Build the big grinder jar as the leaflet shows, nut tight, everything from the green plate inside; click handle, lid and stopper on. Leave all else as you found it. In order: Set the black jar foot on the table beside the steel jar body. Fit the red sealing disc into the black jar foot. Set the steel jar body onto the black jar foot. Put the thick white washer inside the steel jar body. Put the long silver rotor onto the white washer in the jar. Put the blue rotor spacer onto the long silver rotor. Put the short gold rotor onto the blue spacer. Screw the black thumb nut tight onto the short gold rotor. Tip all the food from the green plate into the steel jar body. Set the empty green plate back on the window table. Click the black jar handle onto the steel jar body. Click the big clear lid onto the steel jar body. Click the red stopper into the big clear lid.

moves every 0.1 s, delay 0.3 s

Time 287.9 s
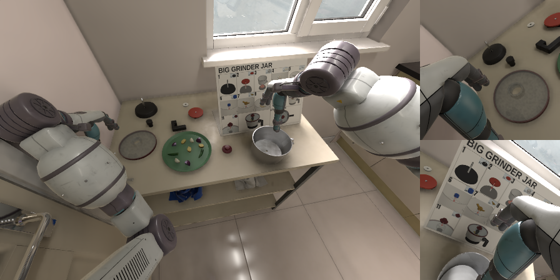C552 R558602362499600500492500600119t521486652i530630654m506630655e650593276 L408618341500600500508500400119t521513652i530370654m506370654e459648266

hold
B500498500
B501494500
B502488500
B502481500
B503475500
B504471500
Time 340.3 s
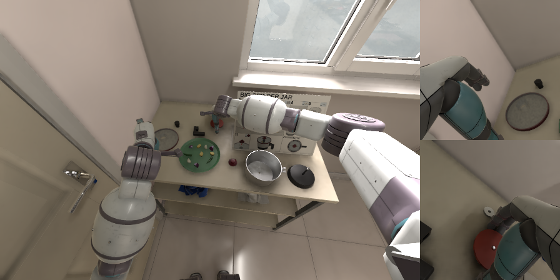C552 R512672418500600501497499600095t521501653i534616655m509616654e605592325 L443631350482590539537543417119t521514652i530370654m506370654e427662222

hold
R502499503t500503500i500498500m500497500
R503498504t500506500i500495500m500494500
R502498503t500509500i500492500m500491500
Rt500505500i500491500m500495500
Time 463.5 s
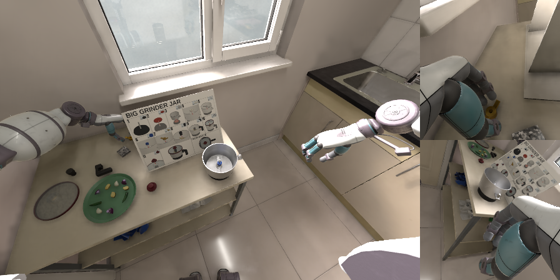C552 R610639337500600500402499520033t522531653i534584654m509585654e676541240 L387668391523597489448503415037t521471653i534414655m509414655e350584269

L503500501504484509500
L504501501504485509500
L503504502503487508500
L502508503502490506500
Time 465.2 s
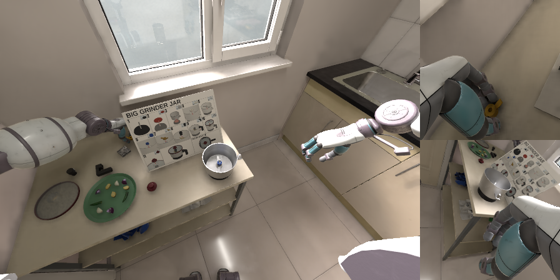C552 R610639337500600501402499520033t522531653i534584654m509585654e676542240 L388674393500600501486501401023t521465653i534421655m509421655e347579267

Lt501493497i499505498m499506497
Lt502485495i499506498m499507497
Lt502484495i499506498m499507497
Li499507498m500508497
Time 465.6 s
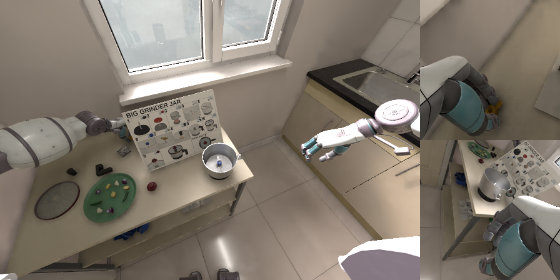C552 R610639337500600501402499520033t522531653i534584654m509585654e676542240 L388674393500600501486501401017t521462654i534426654m509425655e347579267

hold
L500499500
L503497499499505501500m499508497
L505493497498511502500
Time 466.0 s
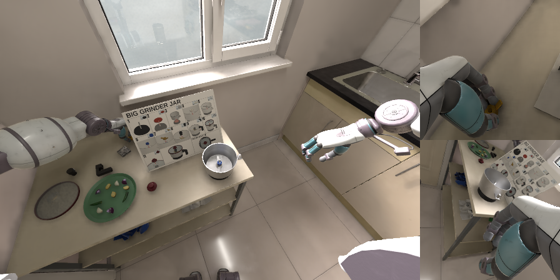C552 R610639337500600501402499520033t522531653i534584654m509585654e676542240 L388674393500600501486501401014t521461653i534426654m509426654e347579267

L508487496497516503500
L511481494496521504500
L514471496495527505500
L516462497495529506500
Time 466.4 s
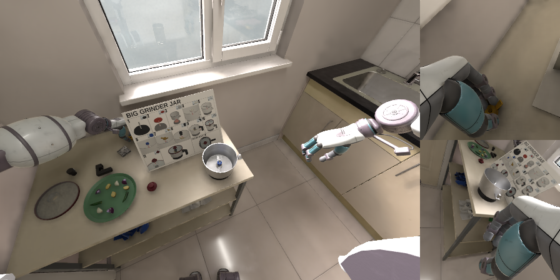C552 R610639337500600501402499520033t522531653i534584654m509585654e676542240 L390672392498600500475499403014t521461653i534426654m509426654e347577268

L516453500495526505500
L514448503496521504500e503481515
L512443506497515502500e503479514
L511441507497511501500e503481513
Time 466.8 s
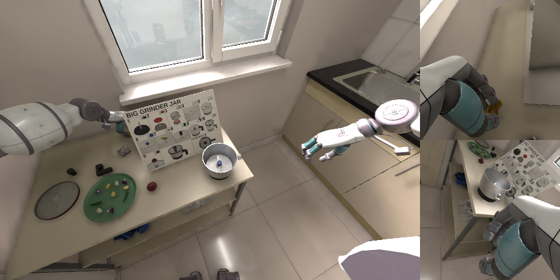C552 R610639337500600501402500520033t522531653i534584654m509585654e676542240 L395658390488599496441490420014t521461653i534426654m509426654e347571272

L512440507497508501500e504481514
L514442507497505501500e505482514
L516441508498503500500e506481514
L519443507498502499500e507481515
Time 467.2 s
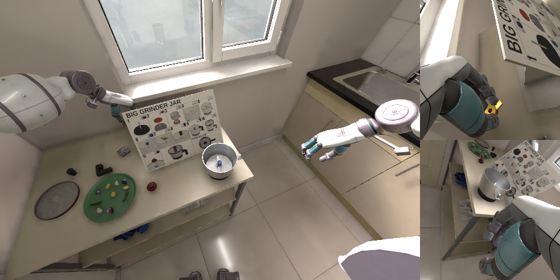C552 R610639337500600500402500520033t522531653i534584654m509585654e676542240 L400634393484599496425485435014t521461653i534426654m509426654e348562277

L526446505499502499500e509482516
L532450503e510483517
L540457499499501499500e511485517
L548468495e512489518
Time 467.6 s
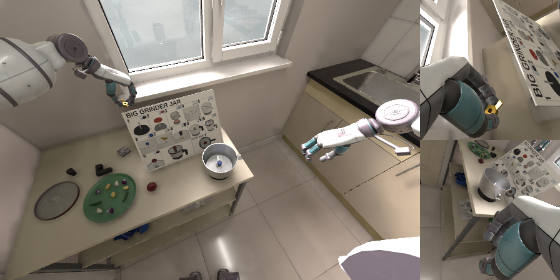C552 R610639337500600500402500520033t522531653i534584654m509585654e676541240 L408609395484599494422484439014t521461653i534426654m509426654e351554283

L553477491e511492516
L555487487500500499500e511495515
L555498483500500498500e510499513
L555503481e510501512
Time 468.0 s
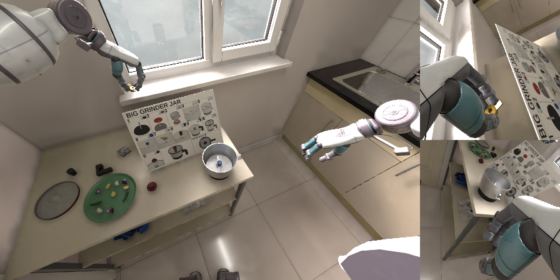C552 R610639337500600501402500520033t522531653i534584654m509585654e676542240 L427592395485599494421484440014t521461653i534426654m509426654e356549291

L554510478500500498500e510504512
L553514476500499498500e510506511
L551518475500499498500e511508511
L550519474501499498500e512509512
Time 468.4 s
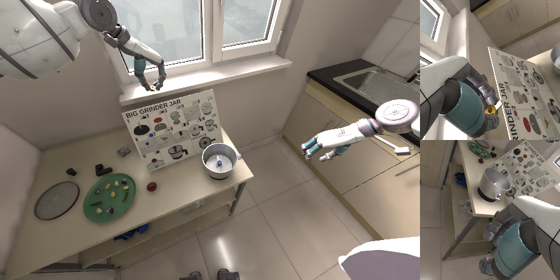C552 R610639337500600501402500520033t522531653i534584654m509585654e676541240 L451591387487599494421486440014t521461653i534426654m509426654e361549297

L548523473501499498500e512511512
L546525472501499498500e513513512
L544526471501499498500e514514512
L543530470501498497500e514518511
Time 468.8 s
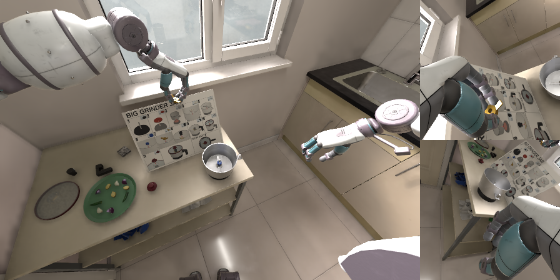C552 R610639337500600500402500520033t522531653i534584654m509585654e676542240 L474600376489599494422488439014t521461653i534426654m509426654e366553302

L541533470501498497500e515522511
L538533471502498497500e515524509
L535537471502497496500t501485495e515528507
L531540471502497496500
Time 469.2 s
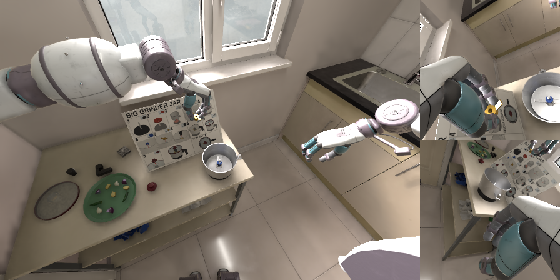C552 R610639337500600500402500520033t522531653i534584654m509585654e676541240 L493612364492600496423491437014t521461653i534426654m509426654e373560307

L525544472502497496500
L520544476503497496500
L513542483502497497500e506532493
L506537490501498498500
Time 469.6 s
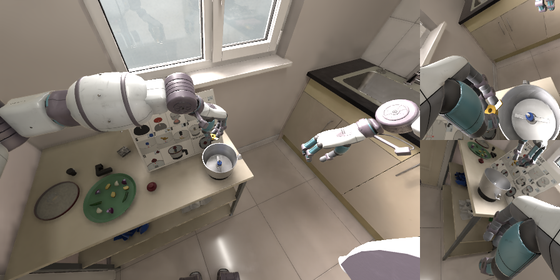C552 R610639337500600500402499520033t522531653i534584654m509585654e676541240 L508629352496600498426496433014t521461652i534426654m509426654e379574309

L502528496501499499500
L501522499
L500511500
hold
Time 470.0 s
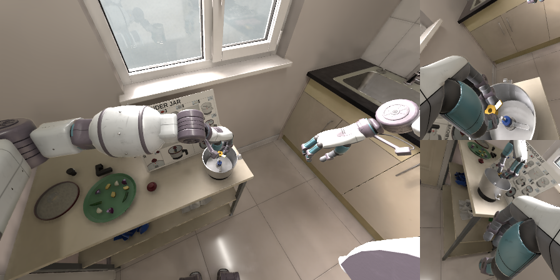C552 R610638337500600501402499520033t522531653i534584654m509585654e676541240 L513646346500600501428500430014t521461652i534426654m509426654e381586306

hold
hold
L500500501
L500502502498500499500
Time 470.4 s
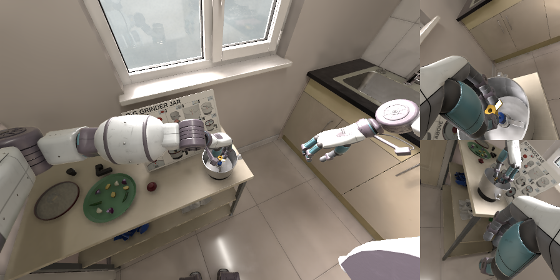C552 R610638337500600501402499520033t522531653i534584654m509585654e676541240 L513651346500600501428501430014t521461652i534426654m509426654e381588306

L500503502497500498500
L499504501
L499504500
L500504501
L501504502
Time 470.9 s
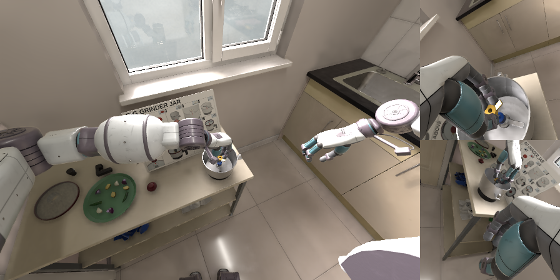C552 R610639337500600501402499520033t522531653i534584654m509585654e676541240 L513652346502600499428500430014t521461652i534426654m509426654e381588305

L501504501
L500505500
L500506500
L500506500
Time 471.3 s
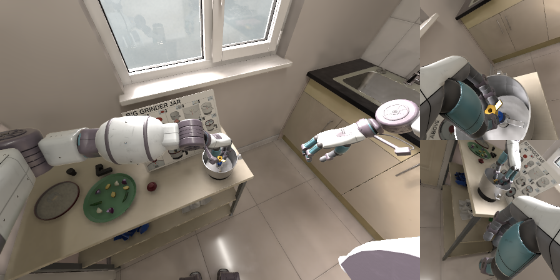C552 R610638337500600501402499520033t522531653i534584654m509585654e676541240 L513653346502600498428500430014t521461652i534426654m509426654e381589305

L500506500
L500505500
L500505500e500500500
L500506500
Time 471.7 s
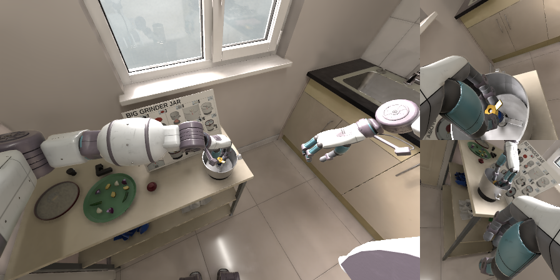C552 R610638337500600501402499520033t522531653i534584654m509585654e676541240 L513656346502600498428500430014t521461652i534426654m509426654e381591304

L500505500
hold
hold
hold
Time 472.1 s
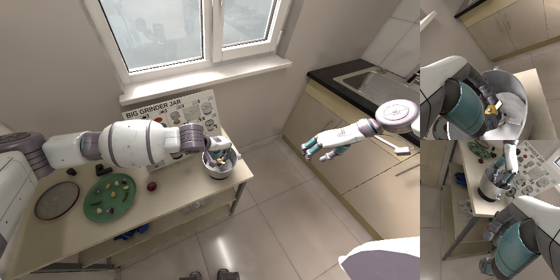C552 R610639337500600501402499520033t522531653i534584654m509585654e676541240 L513658346502600498428500430014t521461652i534426654m509426654e381591304

Lt501492498i499503499m500504498
Lt500501500i500501500m500501500
Li500499500m500499500
hold
Lt500500499i500498500m500499500
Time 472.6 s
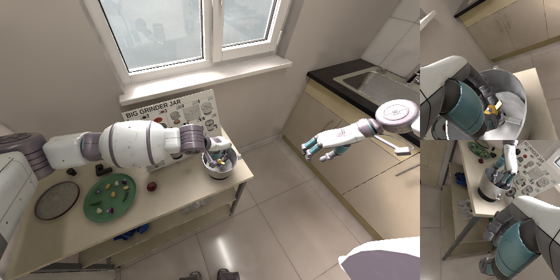C552 R610639337500600501402499520033t522531653i534584654m509585654e676541240 L513658346502600498428500430015t521461652i533426654m509425655e381591304

Lt500501500m500499500
Lt500505500i500495500m500495500
Lt500506501i500492500m500491500
Lm500493500
